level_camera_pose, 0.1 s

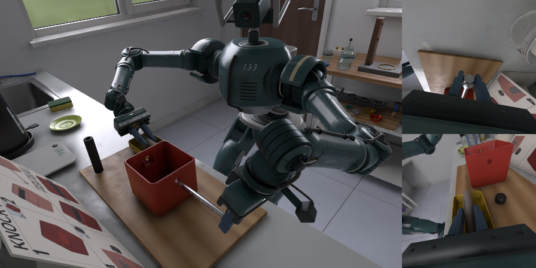R -198 462 711, 61 42 -67, -73 -1 -68, 22. L 30 420 348, -35 93 14, -72 -17 -67, 26. Base. Camera 512, -4 53 85, 100 7 0
R451616428561542433427499432022 L508605337465593514428483433026 B500500500

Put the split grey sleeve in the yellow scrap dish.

R451619428561542433427499432016 L508605337465592514428483433014
